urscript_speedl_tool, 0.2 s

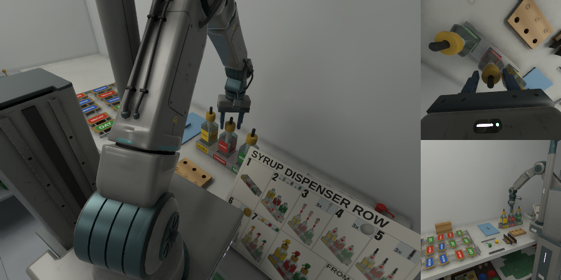R 105 469 650, 0 100 0, -100 0 -6, 54. Base. Camera 648, 4 64 76, 100 -6 0

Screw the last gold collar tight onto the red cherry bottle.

speedl(in_tool([0.004, -0.001, 0.001, 0.01, 0.00, -2.09]), a=5)
rq_move(129)
set_base([0.000, 0.000, 0.00])
